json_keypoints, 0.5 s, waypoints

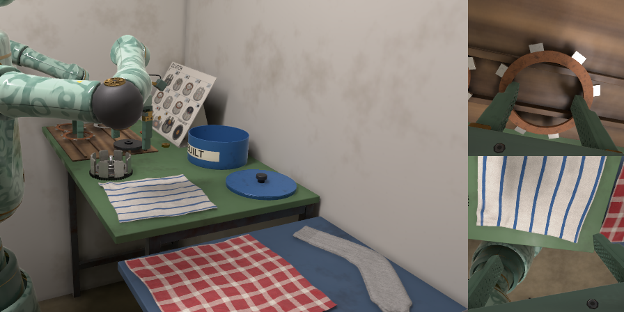R 407 -176 187, 0 0 -100, 43 -90 0, 110. L 354 425 31, 0 0 -100, 9 -100 0, 64. Base. Camera 146 -1289 537, 42 85 -32, 90 -42 7
{"right": {"points": [406.8, -175.7, 307.1, 378.4, -117.0, 187.2, 434.8, -234.1, 187.0]}, "left": {"points": [353.7, 425.2, 151.2, 357.5, 382.9, 31.3, 349.6, 466.9, 31.1]}, "base": [0.0, 0.0, 0.000]}

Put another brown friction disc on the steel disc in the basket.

{"right": {"points": [406.7, -175.9, 307.1, 378.3, -117.2, 187.2, 434.7, -234.3, 187.0]}, "left": {"points": [365.8, 340.6, 186.1, 362.5, 295.7, 66.2, 369.0, 385.1, 66.1]}, "base": [0.0, 0.1, 0.000]}
